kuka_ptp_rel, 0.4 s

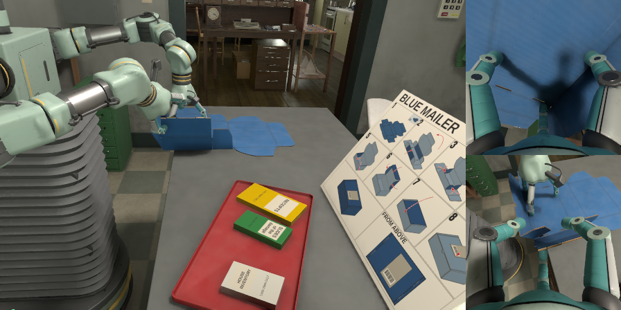R joints 90 63 -81 113 -76 57 -107, 485 -148 980, 22 79 -57, 76 -51 -41, 68, tips 0 -41 147, 36 21 147, -38 21 147. L joints 103 18 -106 90 -106 94 -80, 518 55 855, 0 0 -100, -50 -86 0, 138, tips 0 77 147, 66 -38 146, -67 -39 146. Torso joints 246. Base. Camera 582 -1014 1308, 9 88 -47, 100 -8 4

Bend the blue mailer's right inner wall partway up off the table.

R: PTP_REL {A1 2.98, A2 -5.28, A3 -1.36, A4 1.30, A5 -5.98, A6 -0.69, A7 10.03}
R: GRIP(65.1)
R: SET_middle({middle_x 1.0, middle_y -0.2, middle_z 0.0})
L: PTP_REL {A1 0.04, A2 -0.05, A3 0.01, A4 0.07, A5 -0.02, A6 0.03, A7 0.11}
L: GRIP(122.7)
L: SET_thumb({thumb_x 0.0, thumb_y -0.9, thumb_z 0.3})
